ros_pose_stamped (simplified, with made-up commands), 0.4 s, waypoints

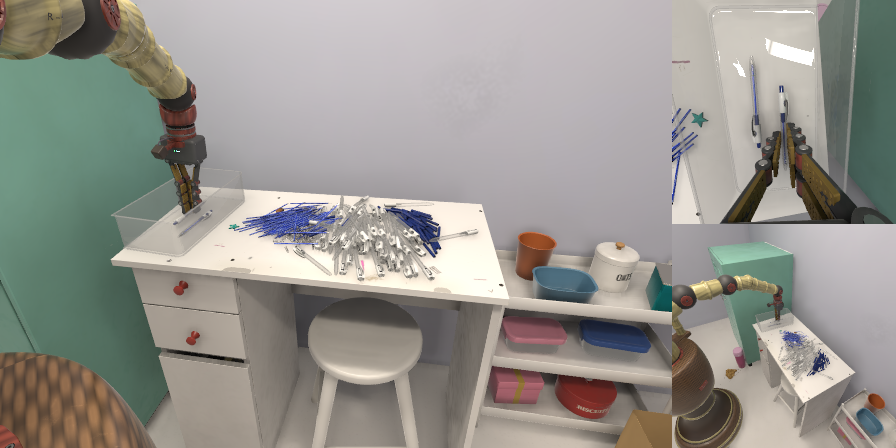R 423 740 749, -3 6 -100, -63 77 6, 8. Camera 203 -236 1184, 49 73 -47, 83 -56 -2
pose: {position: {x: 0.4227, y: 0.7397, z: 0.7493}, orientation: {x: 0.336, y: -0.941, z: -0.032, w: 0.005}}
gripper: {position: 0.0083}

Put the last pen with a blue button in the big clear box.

pose: {position: {x: 0.4226, y: 0.7404, z: 0.7498}, orientation: {x: 0.336, y: -0.941, z: -0.033, w: 0.004}}
gripper: {position: 0.0215}
